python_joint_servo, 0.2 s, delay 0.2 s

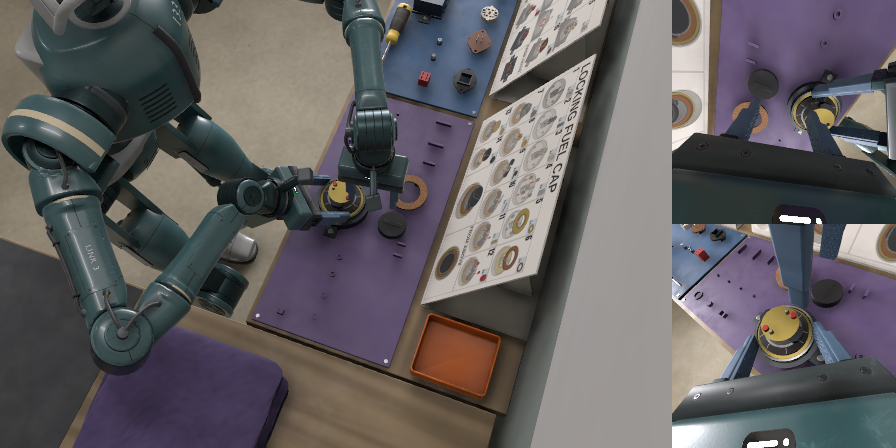R joints 75 48 -95 131 -149 48 56, 424 -37 41, 54 56 -63, 72 -69 0, 76. L joints 92 5 -90 71 -88 91 -17, 501 -30 82, 0 1 -100, -99 -12 0, 64. Torso joints 320. Base. Camera 696 -619 1182, -19 42 -89, 93 36 -3
right.servo_j([1.303, 0.844, -1.664, 2.286, -2.604, 0.832, 0.978])
right.gripper.move(0.076)
left.servo_j([1.614, 0.081, -1.567, 1.232, -1.538, 1.595, -0.302])
left.gripper.move(0.064)
torso.move(0.320)
base.move(0.000, 0.000, 0.000)

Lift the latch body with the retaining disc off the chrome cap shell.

right.servo_j([1.301, 0.840, -1.670, 2.277, -2.594, 0.832, 0.976])
left.servo_j([1.594, 0.181, -1.577, 1.542, -1.545, 1.578, -0.091])
